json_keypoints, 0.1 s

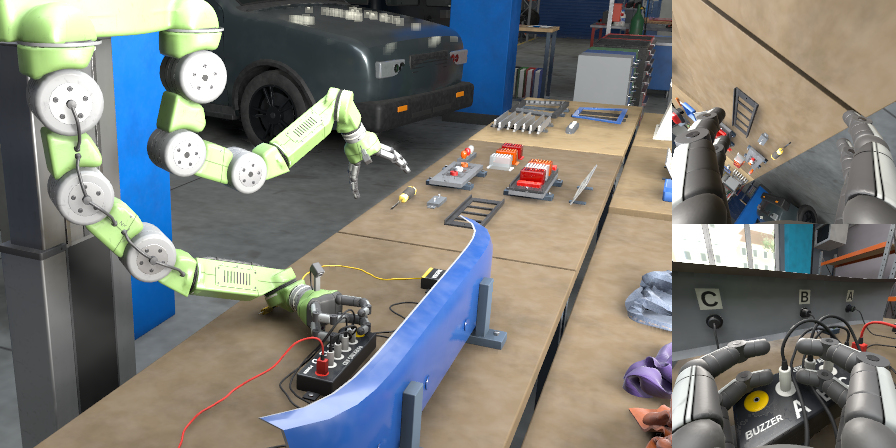R 555 8 67, 88 -47 2, -47 -88 1, 25, tips 18 -21 130, 18 20 130, -18 20 130, -18 -20 130. L 351 664 177, 28 50 -82, -80 -35 -49, 126, tips 18 74 147, 18 -74 147, -18 -74 147, -18 74 147. Base. Camera 1043 -1250 705, -37 88 -31, 92 40 2
{"right": {"points": [448.8, 64.1, 63.6, 565.3, 27.6, 66.3, 544.1, -12.2, 66.9], "thumb": [18.4, -20.8, 130.3], "index": [18.4, 20.3, 130.1], "middle": [-18.4, 20.3, 130.2], "ring": [-18.4, -20.0, 130.1]}, "left": {"points": [316.9, 604.3, 275.9, 292.7, 638.3, 141.7, 409.4, 689.6, 213.2], "thumb": [18.4, 74.0, 146.6], "index": [18.4, -74.1, 146.5], "middle": [-18.4, -74.1, 146.5], "ring": [-18.4, 74.1, 146.5]}, "base": [0.0, 0.0, 0.000]}

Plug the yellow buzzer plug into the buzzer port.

{"right": {"points": [448.7, 63.8, 63.3, 564.8, 26.7, 66.0, 544.2, -11.9, 66.5], "thumb": [18.5, -19.8, 131.0], "index": [18.4, 19.9, 131.0], "middle": [-18.4, 19.9, 131.0], "ring": [-18.4, -19.7, 130.8]}, "left": {"points": [316.7, 604.2, 275.9, 292.6, 638.2, 141.7, 409.2, 689.4, 213.3]}}
